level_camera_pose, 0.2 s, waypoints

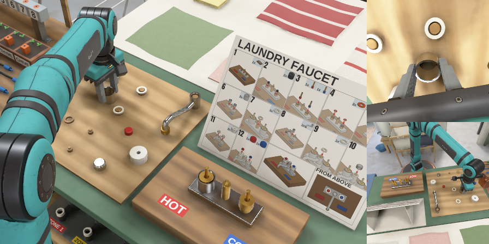R -208 837 913, 0 100 -1, -58 0 -81, 40. Camera 873, 0 72 69, 100 0 0
R448709478500600499442500419040

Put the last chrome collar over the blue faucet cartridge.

R448702478500600499442500419029
